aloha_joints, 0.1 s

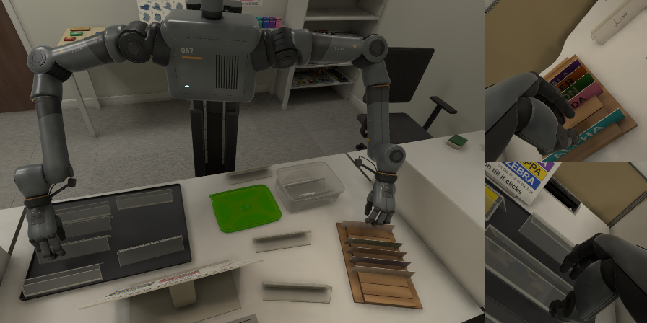R joints -2 78 -39 98 68 -11 1, 478 -446 45, 9 4 -100, 95 30 10, 43, tips 17 17 124, 26 76 125, 6 76 124, -13 40 67. L joints -31 93 -24 91 -2 11 84, 386 555 95, -1 0 -100, -99 11 1, 16, tips 17 -31 124, 25 -63 125, 6 -63 124, -14 -63 121. Torso joints 729. Base. Camera 905 51 814, -73 7 -68, 3 100 7
[-0.536, 1.624, -0.422, 1.593, -0.043, 0.189, 1.474, 0.17, 0.017, -0.031, 0.124, 0.025, -0.063, 0.125, 0.006, -0.063, 0.124, -0.014, -0.063, 0.121, -0.035, 1.358, -0.673, 1.706, 1.193, -0.184, 0.025, 0.45, 0.017, 0.017, 0.124, 0.026, 0.076, 0.125, 0.006, 0.076, 0.124, -0.013, 0.040, 0.067, 0.729, 0.000, 0.000, 0.000]

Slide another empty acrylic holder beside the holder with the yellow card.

[-0.496, 1.585, -0.452, 1.513, -0.045, 0.239, 1.436, 0.17, 0.017, -0.030, 0.124, 0.025, -0.064, 0.125, 0.006, -0.063, 0.124, -0.014, -0.063, 0.121, -0.035, 1.358, -0.675, 1.705, 1.196, -0.183, 0.022, 0.45, 0.017, 0.017, 0.124, 0.026, 0.076, 0.125, 0.006, 0.076, 0.124, -0.013, 0.040, 0.066, 0.729, 0.000, 0.000, 0.000]
